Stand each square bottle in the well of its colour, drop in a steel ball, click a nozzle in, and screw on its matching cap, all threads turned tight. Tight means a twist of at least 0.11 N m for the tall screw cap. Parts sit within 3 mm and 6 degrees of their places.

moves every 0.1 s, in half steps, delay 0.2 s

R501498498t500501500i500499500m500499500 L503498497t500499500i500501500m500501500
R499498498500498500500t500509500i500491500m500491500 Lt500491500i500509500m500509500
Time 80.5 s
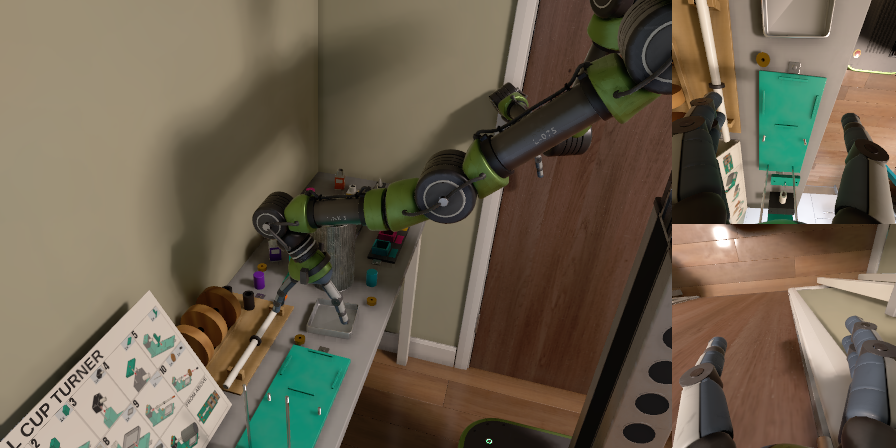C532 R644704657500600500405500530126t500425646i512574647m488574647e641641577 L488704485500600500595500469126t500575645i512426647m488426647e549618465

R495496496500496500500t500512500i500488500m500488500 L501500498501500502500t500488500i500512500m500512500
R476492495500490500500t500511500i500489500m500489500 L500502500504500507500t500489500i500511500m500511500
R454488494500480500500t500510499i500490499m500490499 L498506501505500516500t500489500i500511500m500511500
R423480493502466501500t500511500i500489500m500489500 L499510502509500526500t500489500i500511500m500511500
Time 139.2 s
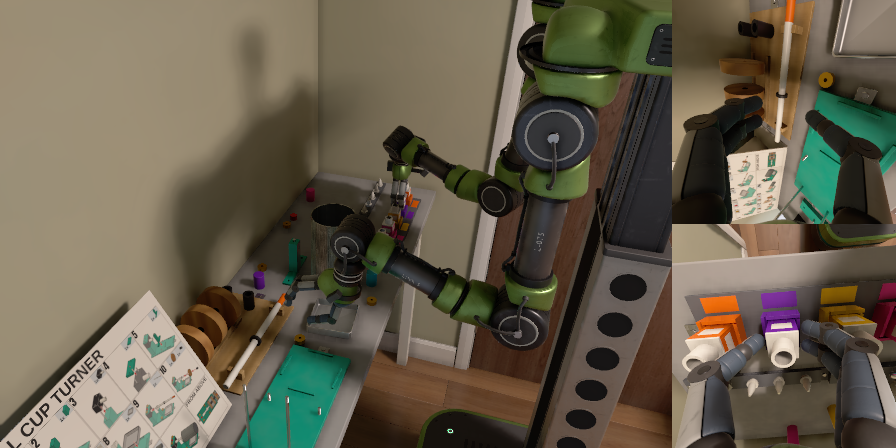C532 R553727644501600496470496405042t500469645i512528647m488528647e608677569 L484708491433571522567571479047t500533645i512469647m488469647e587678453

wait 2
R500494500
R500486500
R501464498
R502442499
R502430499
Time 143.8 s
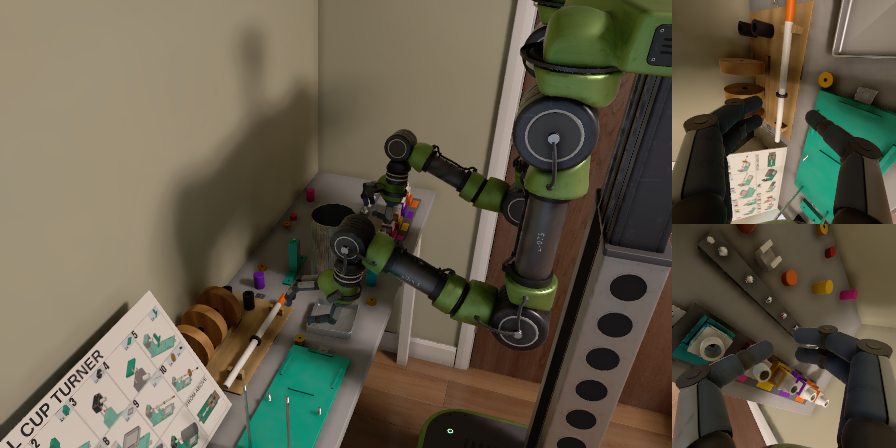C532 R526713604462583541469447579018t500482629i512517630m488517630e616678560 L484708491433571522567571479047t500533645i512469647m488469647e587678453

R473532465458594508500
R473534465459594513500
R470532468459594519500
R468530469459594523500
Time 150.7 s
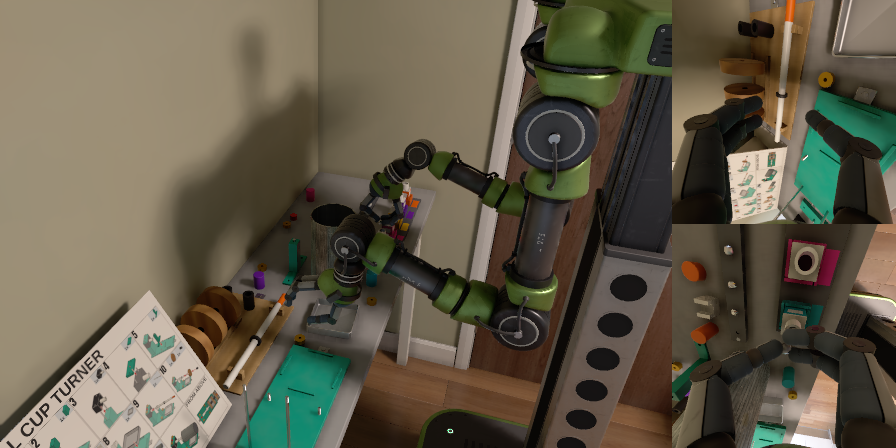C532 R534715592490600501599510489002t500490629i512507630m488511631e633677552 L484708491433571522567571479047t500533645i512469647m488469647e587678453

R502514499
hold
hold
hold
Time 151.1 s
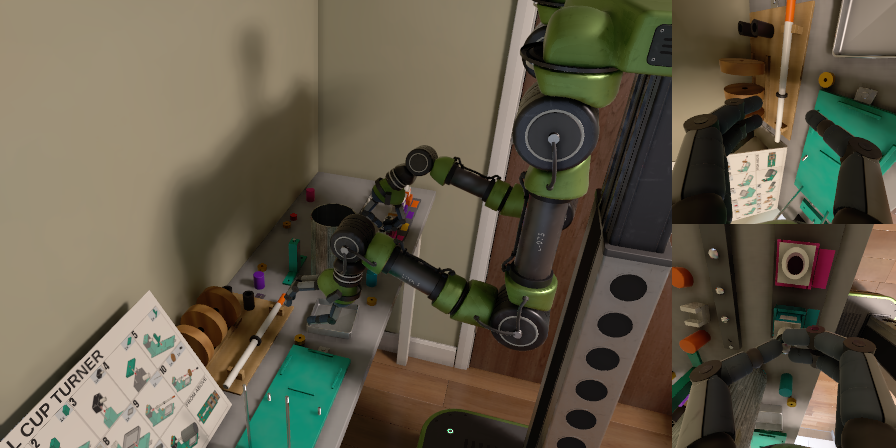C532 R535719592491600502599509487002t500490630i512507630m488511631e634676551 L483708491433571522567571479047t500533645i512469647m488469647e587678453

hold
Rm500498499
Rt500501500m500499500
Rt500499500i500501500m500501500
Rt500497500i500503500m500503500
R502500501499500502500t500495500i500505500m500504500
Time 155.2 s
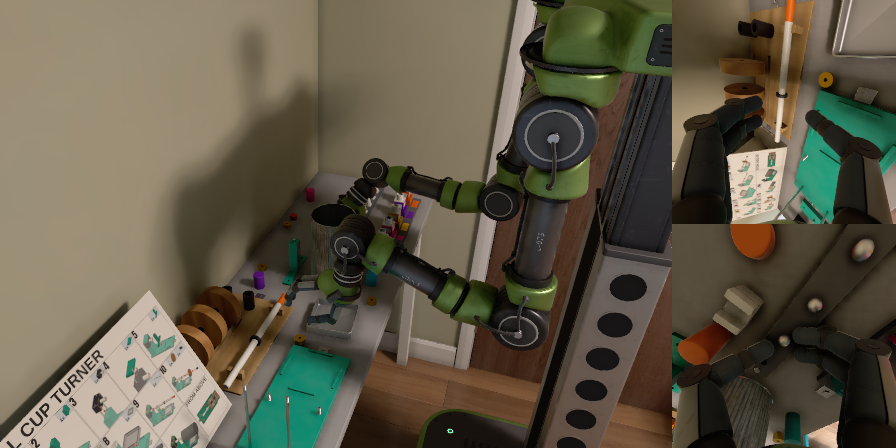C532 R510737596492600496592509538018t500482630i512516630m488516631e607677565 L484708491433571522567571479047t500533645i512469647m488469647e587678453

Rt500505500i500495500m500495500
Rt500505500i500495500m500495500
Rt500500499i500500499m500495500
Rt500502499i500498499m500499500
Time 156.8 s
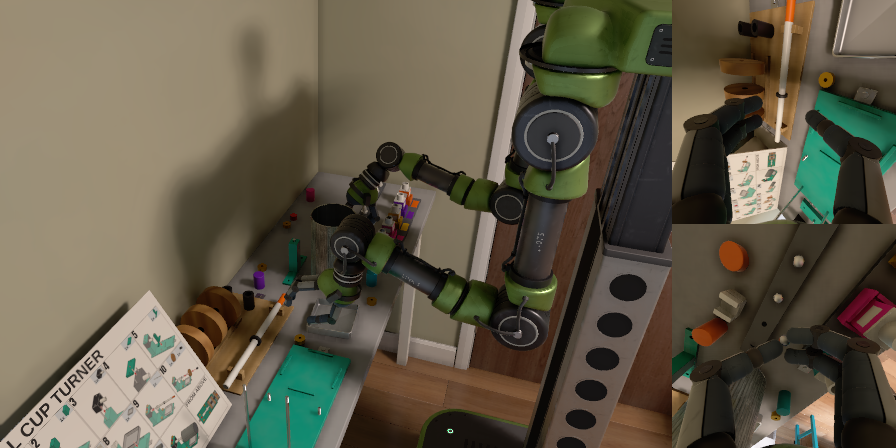C532 R522722601491600498596510526002t500490629i512511631m488507630e618678559 L484708491433571522567571479047t500533645i512469647m488469647e587678453

R579476528501526498500
R559500520501520498500
R536522511
R517532505
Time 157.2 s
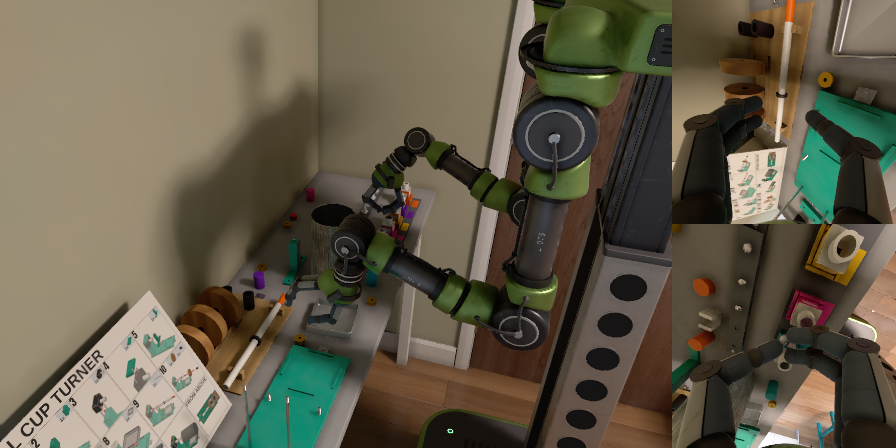C532 R538714607490600500599510508002t500490629i512511631m488507630e625678552 L484708491433571522567571479047t500533645i512469647m488469647e587678453

R506528502
R502518501501500498500t500501500
hold
hold
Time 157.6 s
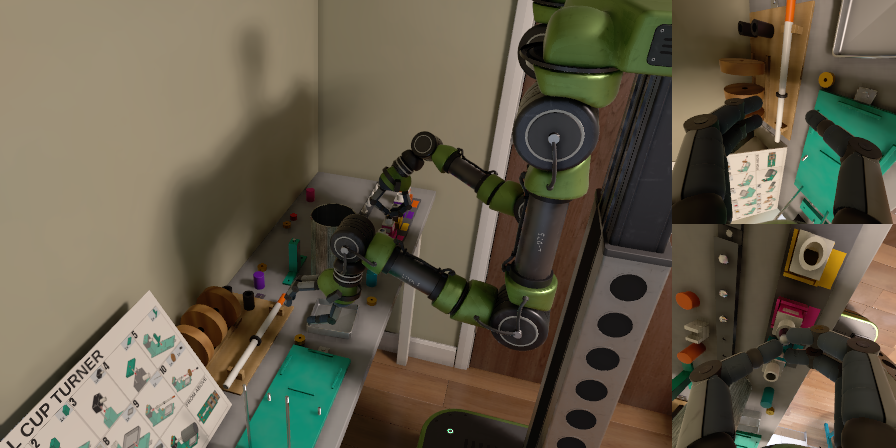C532 R541719608491600500599509505002t500490629i512511631m488507630e626677551 L483708491433571522567571479047t500533645i512469647m488469647e587678453

hold
hold
Rt500501500i500498499
Rt500500499i500499500
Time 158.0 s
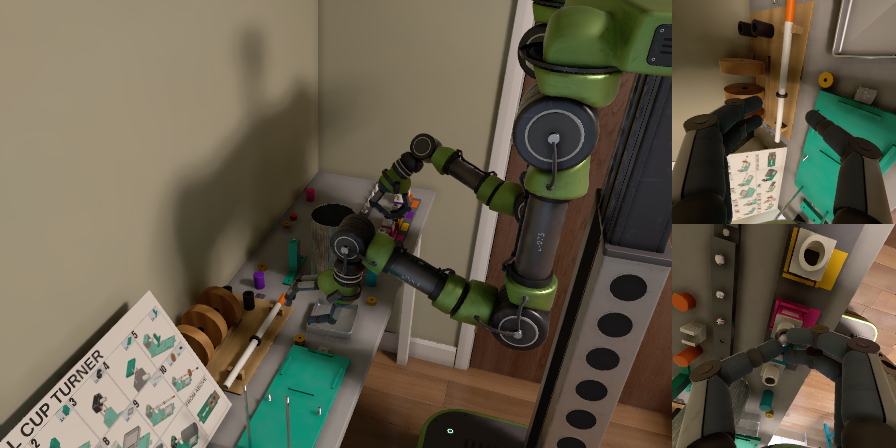C532 R541720608491600500600509505002t500490630i512511631m488507630e626677551 L484708491433571522567571479047t500533645i512469647m488469647e587678453

Rt500498500i500502500m500502500
Rt500497500i500503500m500503500
Rt500496500i500505500m500505500
Rt500493500i500506500m500509501
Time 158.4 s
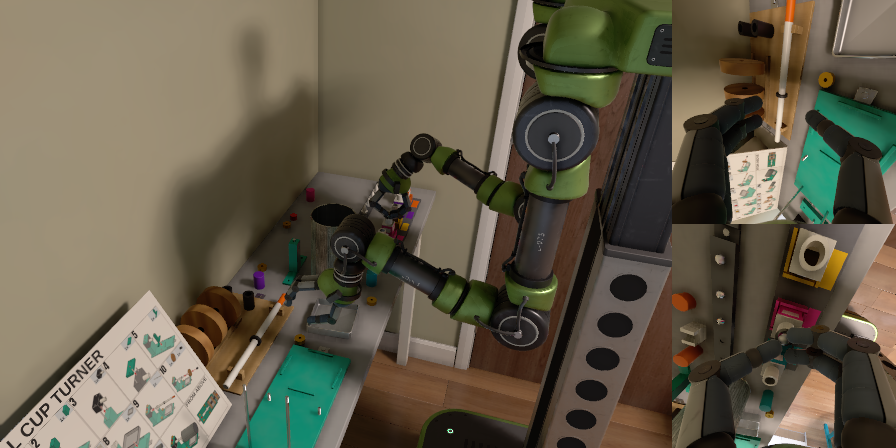C532 R541720608491600500600509505004t500489630i512512632m488508630e626677551 L484708491433571522567571479047t500533645i512469647m488469647e587678453

Ri500504499
hold
hold
hold
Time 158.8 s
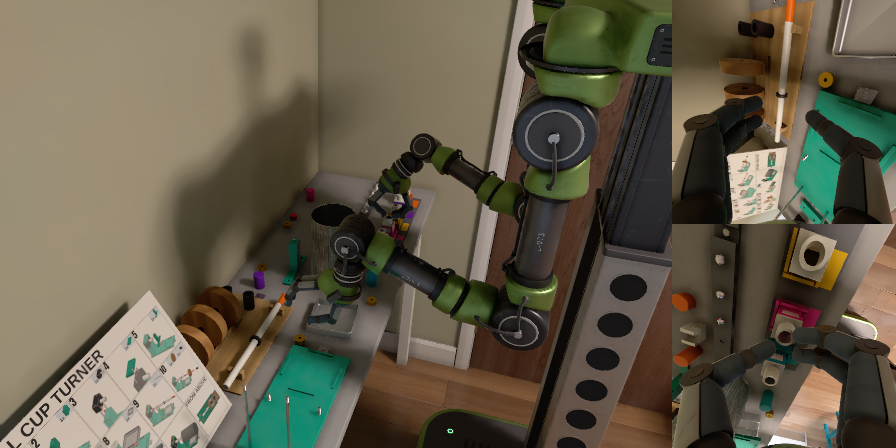C532 R541720608491600500600509505017t500482630i512517631m488516631e626677551 L484708491433571522567571479047t500533645i512469647m488469647e587678453

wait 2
R502496499
R502492499
R496484499
R485476500499502502500
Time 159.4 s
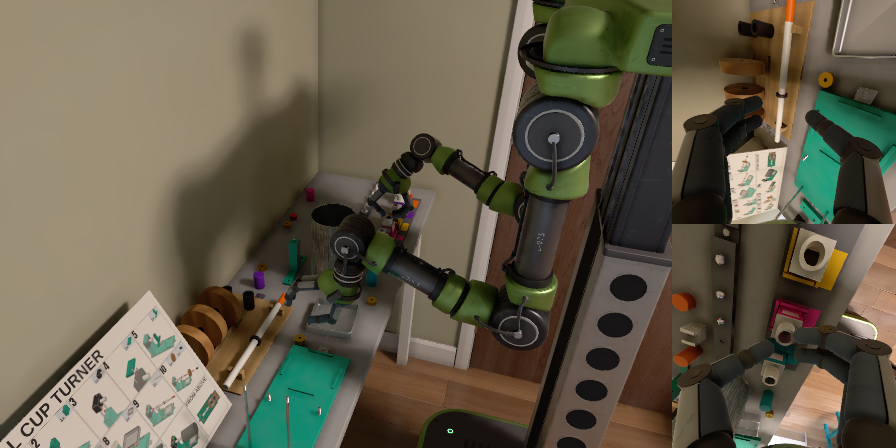C532 R541719608491600500600509505019t500481630i512518631m488517631e626677551 L484708491433571522567571479047t500533645i512469647m488469647e587678453

R460480502500508500500
R428498503498512499500
R401524503498518499500
R384550502500520500500
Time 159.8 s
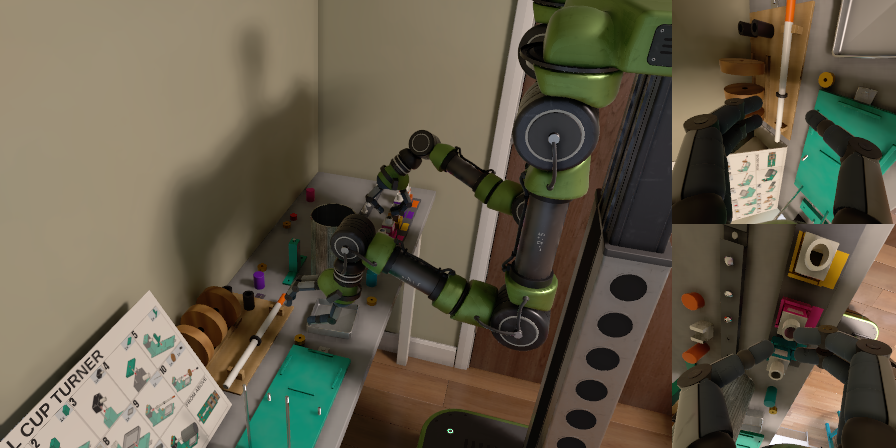C532 R538717608491600500600509503019t500481630i512518631m488517631e625678553 L484708491433571522567571479047t500533645i512469647m488469647e587678453

R391568502499520502500
R414578501501518502500
R444574500501512502500
R473562498
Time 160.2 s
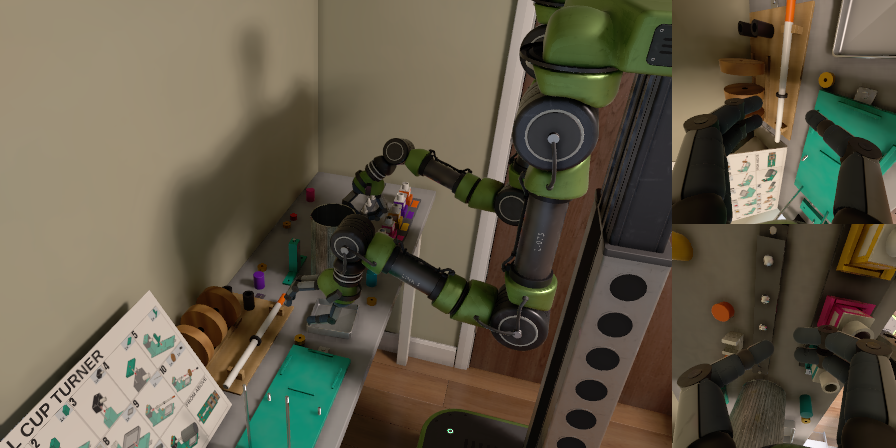C532 R520724609492600500599508492019t500481630i512518631m488517631e615678561 L483708491433571522567571479047t500533645i512469647m488469647e587678453

R492546498
R500528500499502502500
R500514500
hold
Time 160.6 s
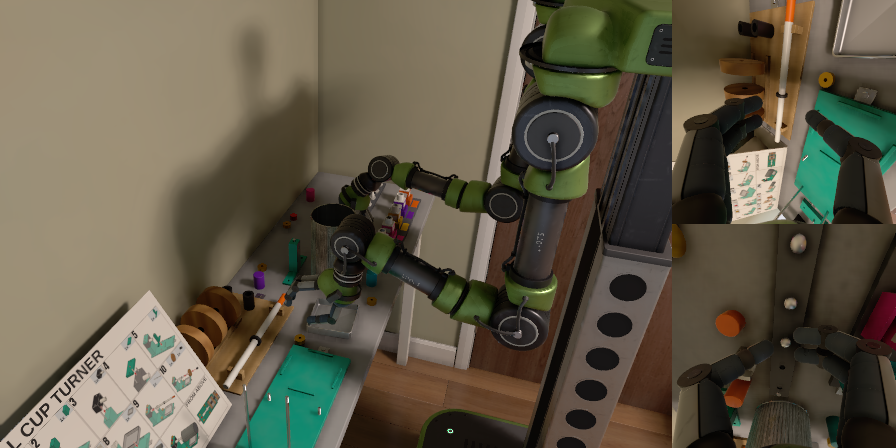C532 R513735609492600501599509487019t500481630i512518631m488517631e610678564 L484708491433571522567571479047t500533645i512469647m488469647e587678453

hold
hold
hold
Rt500505500i500495500m500495500
R504498499502498501500
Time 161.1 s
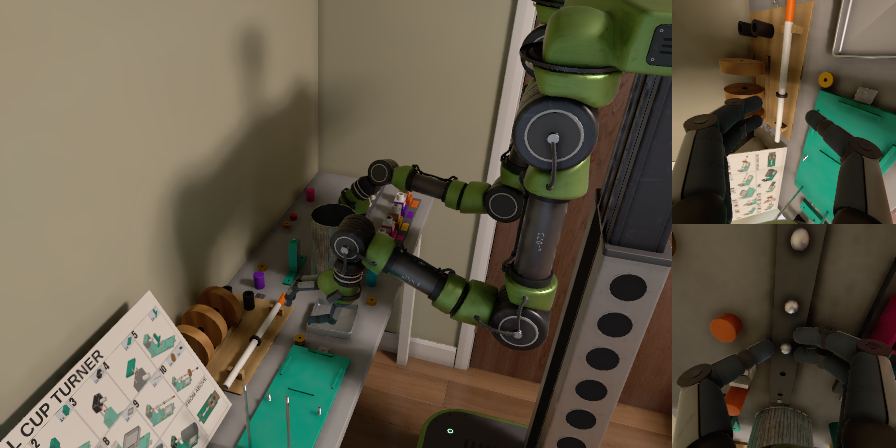C532 R513737609491600501599509487019t500481630i512517631m488517631e610678564 L484708491433571522567571479047t500533645i512469647m488469647e587678453

Rt500505500i500495500m500495500
R502498499t500505500i500495500m500495500
Rt500505500i500495500m500495500
Rt500505500i500495500m500495500
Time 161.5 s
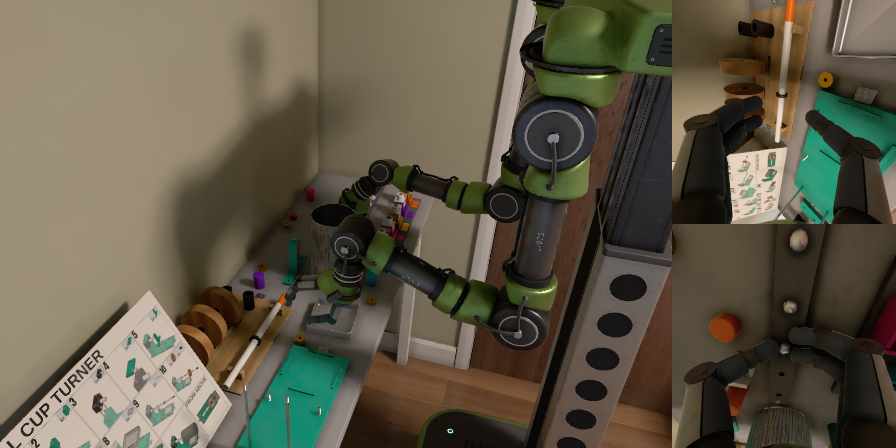C532 R513737609491600501599509487008t500487630i512512631m488512631e610678563 L484708491433571522567571479047t500533645i512469647m488469647e587678453

Rt500500499i500495500m500500499
Rt500501500i500497500m500498499
Rt500503498i500500499m500496498
Rm500496498
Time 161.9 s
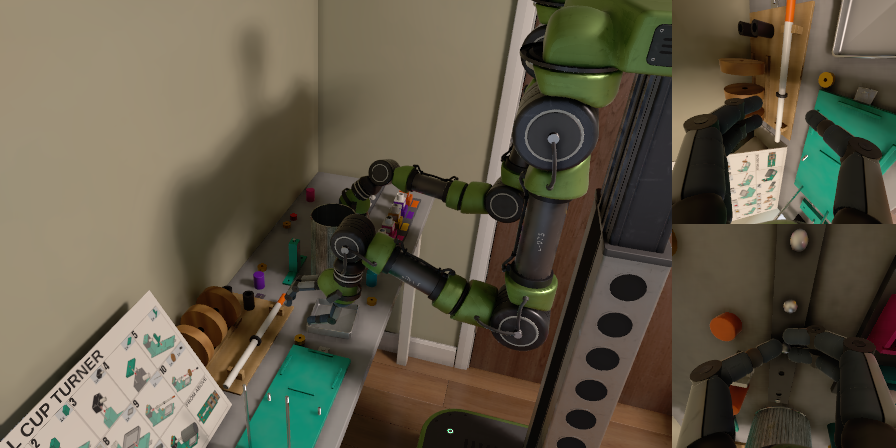C532 R513737609491600501599509487003t500489630i512507631m488511632e610678563 L484708491433571522567571479047t500533645i512469647m488469647e587678453

R502494499i500501499
R504486501500502500500
R509466505
R519448512500506500500
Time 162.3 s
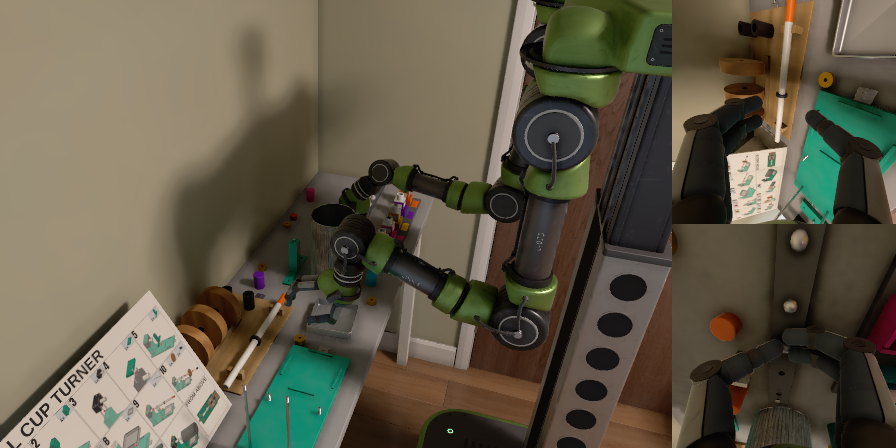C532 R513736609491600501599509487002t500491629i512507630m488511632e610678563 L484708491433571522567571479047t500533645i512469647m488469647e587678453

R546428527500514500500
R573420543498522499500
R598420555498528499500
R611426561500532500500
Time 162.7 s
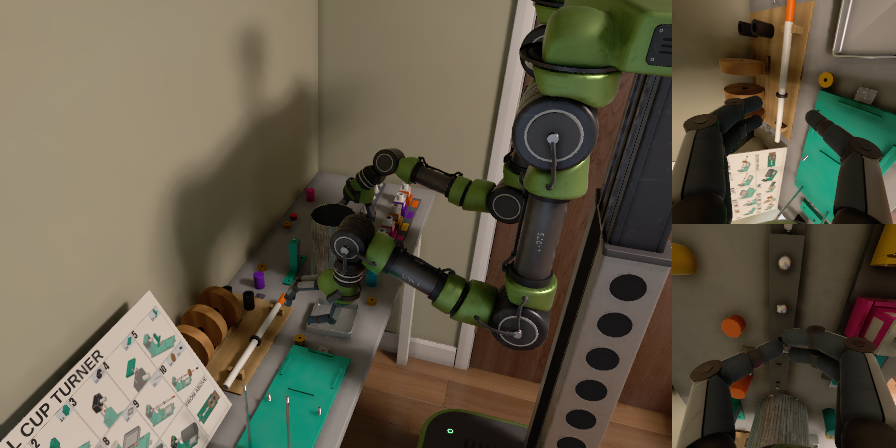C532 R517727612491600502598509482002t500491629i512507630m488511632e612678563 L483708491433571522567571479047t500533645i512469647m488469647e587678453

R616438558501534498500
R613454555501532498500
R595478546501526498500
R573502535502520499500
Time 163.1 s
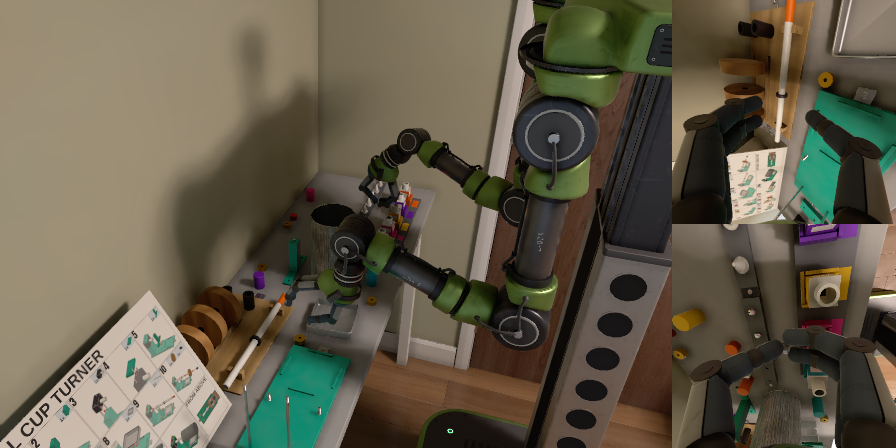C532 R536715622491600503593509465002t500491629i512507630m488511632e619678558 L484708491433571522567571479047t500533645i512469647m488469647e587678453

R544522520502512499500
R522532509
R508530502
R504522499
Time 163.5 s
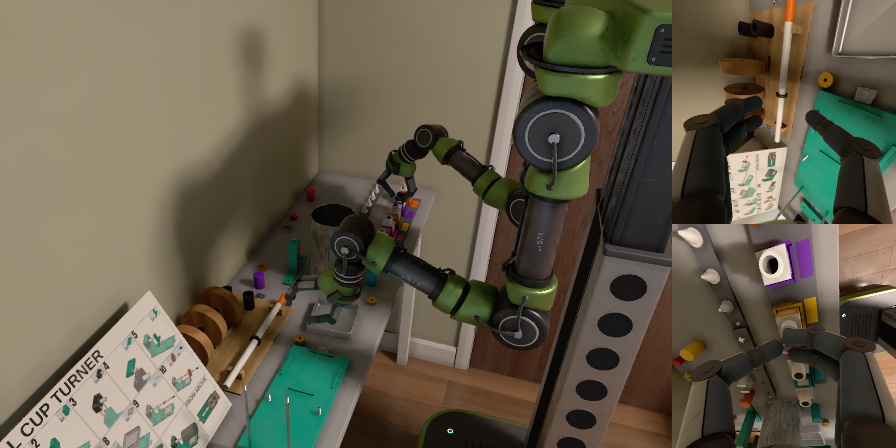C532 R547716628492600504589509455002t500491629i512507630m488511632e623678553 L484708491433571522567571479047t500533645i512469647m488469647e587678453

hold
hold
hold
hold
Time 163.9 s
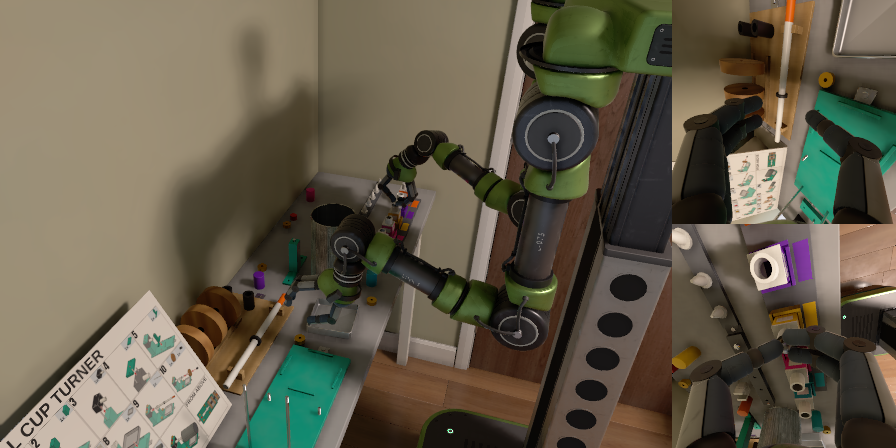C532 R548720628492600505588509454002t500491629i512507630m488511632e623678552 L484708491433571522567571479047t500533645i512469647m488469647e587678453

Rt500501500m500498499
Rt500500501m500499500
Rt500498500i500502500m500502500
Rt500497500i500503500m500503500
Rt500496499i500505500m500504499
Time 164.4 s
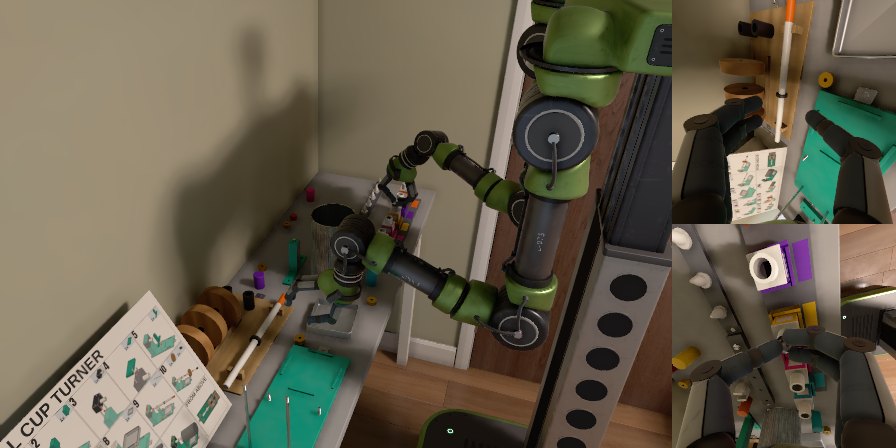C532 R548720628492600505589509454003t500490630i512508630m488511632e623678552 L484708491433571522567571479047t500533645i512469647m488469647e587678453

Rt500493499i500508500m500506499
Rt500494500i500507501
hold
Ri500503501m500501500
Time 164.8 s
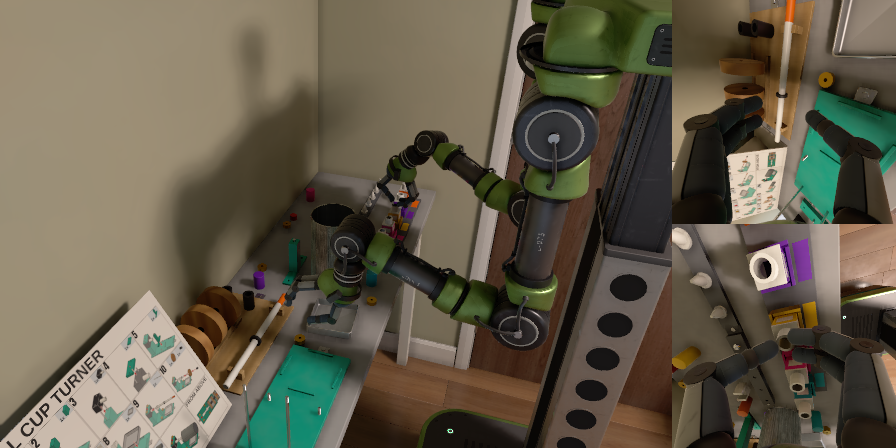C532 R548719628492600505589509454013t500485629i512513630m488516631e623678552 L484708491433571522567571479047t500533645i512469647m488469647e587678453

hold
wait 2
R500496500
R500492500
R497484497500498500500
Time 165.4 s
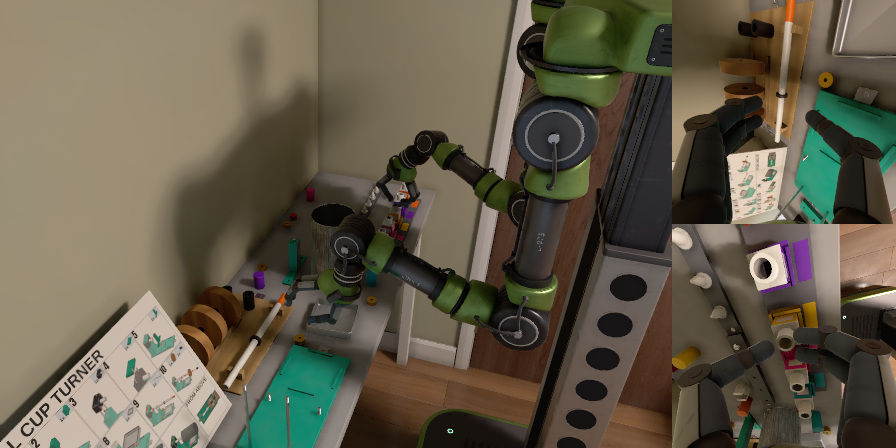C532 R548719628492600505589509454019t500482629i512517631m488518631e623678552 L484708491433571522567571479047t500533645i512469647m488469647e587678453

R491476495500496500500
R472476489500486500500
R446488479500474500500
R419510471499460502500
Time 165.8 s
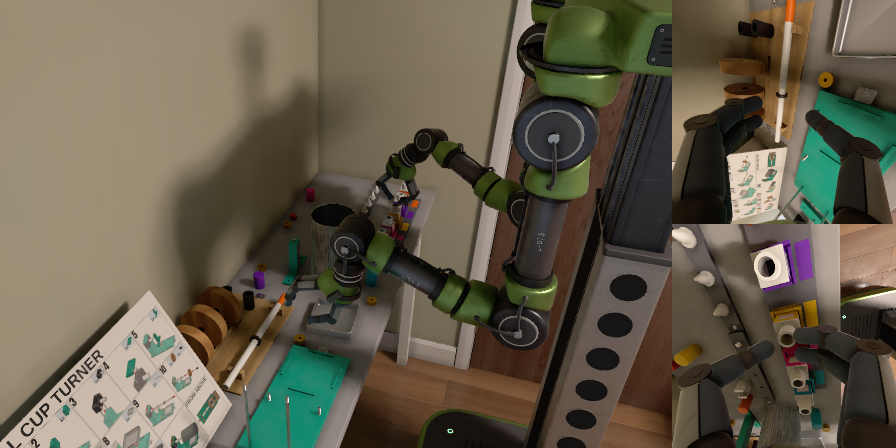C532 R546717628492600505589509456019t500482629i512517631m488518631e622678554 L484708491433571522567571479047t500533645i512469647m488469647e587678453

R398530463498450501500
R391546461498448501500
R393558459498448499500
R410564466500456500500
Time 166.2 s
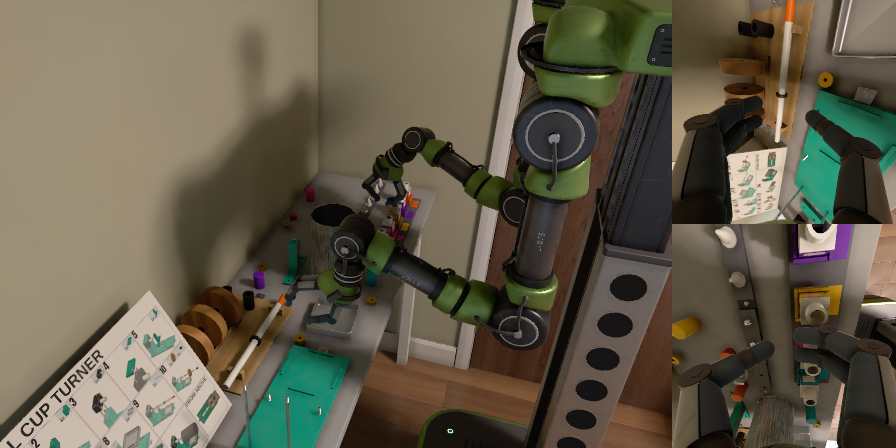C532 R535718624491600503596509474019t500482629i512517631m488518631e618678559 L484708491433571522567571479047t500533645i512469647m488469647e587678453

R435566474499468502500
R461562484499482502500
R484552491
R495536496
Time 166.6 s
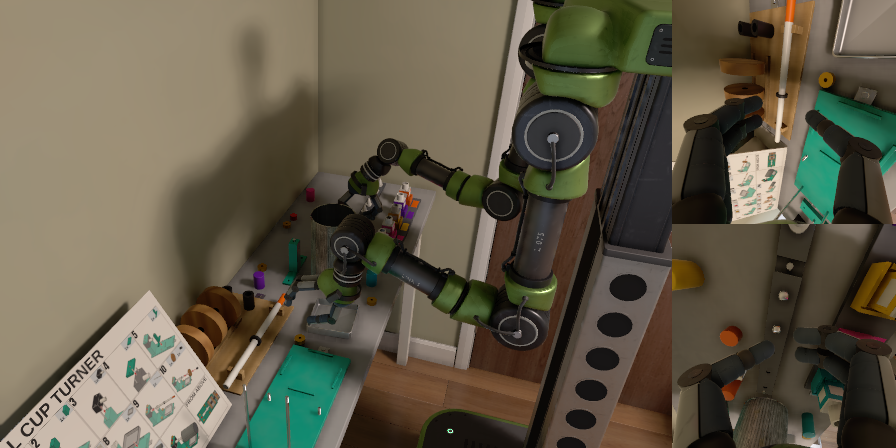C532 R518730618492600500600508501019t500482629i512517631m488518631e608677566 L483708491433571522567571479047t500533645i512469647m488469647e587678453

R501522498
R501512498
hold
R502500499500498500500
